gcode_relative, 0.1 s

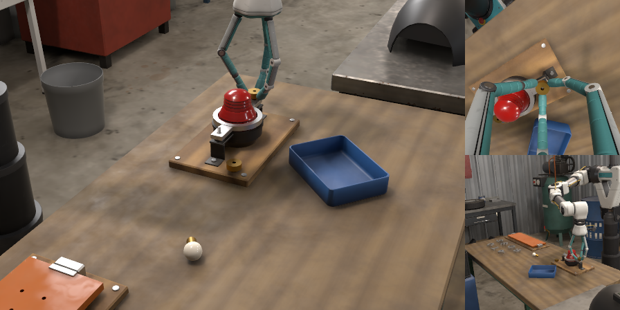R 499 187 80, -1 -6 -100, 89 45 -3, 22, tips 0 -17 198, 14 9 199, -16 9 200. Camera 892 -820 577, -34 79 -51, 92 39 -1

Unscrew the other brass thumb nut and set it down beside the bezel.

G91 G1 X0.0 Y-0.1 Z1.4 A0.1 B-0.5 C-10.0 S23.2
M100 (thumb) 0.0 -1.1 0.2
M100 (middle) -1.5 1.7 -0.3
